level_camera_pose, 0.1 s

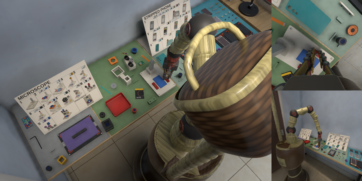R 248 1243 753, -1 100 0, 97 1 -24, 14. Base. Camera 2092, 3 89 46, 100 -3 0
R562811438499600500597501476014 B500500500

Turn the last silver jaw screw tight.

R561811438500600499595501531014
